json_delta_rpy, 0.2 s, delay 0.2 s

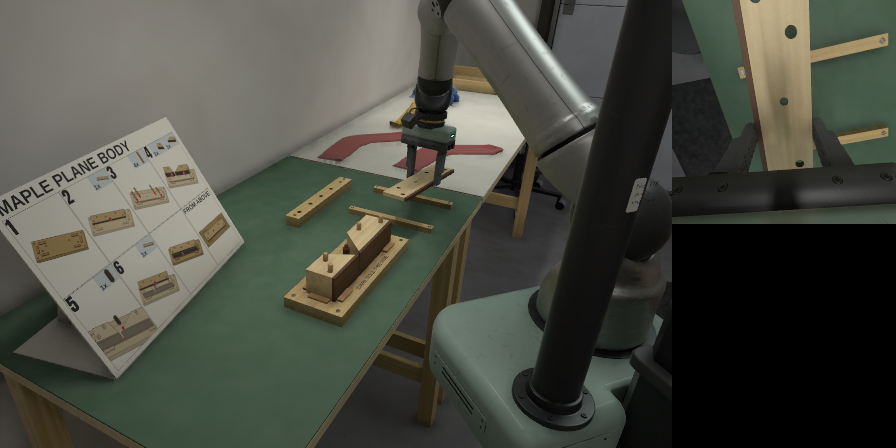R 581 -15 903, -4 4 -100, 81 58 -1, 57. Camera -396 527 1365, 83 -28 -47, -32 -95 1

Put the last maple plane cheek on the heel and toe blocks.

{"arm": {"position": {"x": -27.6, "y": 35.1, "z": 6.0}, "rotation": {"roll": -0.1, "pitch": -0.7, "yaw": 1.3}, "grip": 0.43}}
